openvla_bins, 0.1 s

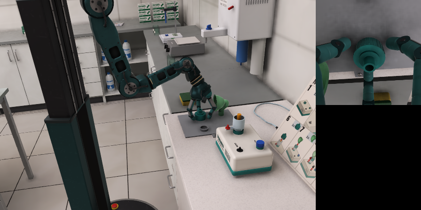R 196 43 1310, 7 88 46, -88 -16 44, 63, tips 0 -40 152, 35 20 152, -34 20 152. Base. Camera 682, -7 -89 -46

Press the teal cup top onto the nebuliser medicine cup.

128 128 128 128 128 128 93 128 128 128 128 128 128 128 128 128 128 128 128
